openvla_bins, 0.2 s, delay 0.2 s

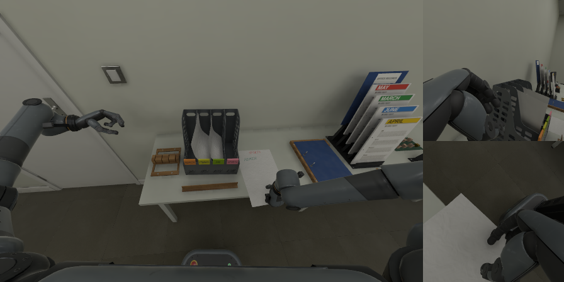R 290 258 711, -15 6 99, 19 98 -3, 18, tips 17 25 123, 26 74 126, 6 44 75, -13 40 66. L -401 -56 601, 80 51 31, -44 86 -25, 22, tips 16 -27 123, 25 -66 124, 6 -66 125, -13 -40 66. Base. Head 1 48. Camera 740, 0 -67 -74

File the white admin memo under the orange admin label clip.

127 146 125 155 120 130 39 128 128 128 128 128 128 128 128 128 128 128 128 128 128 128 128 128 128 59 128 128 128 128 128 128 128 128 128 128 128 128 128 128 128 128 128
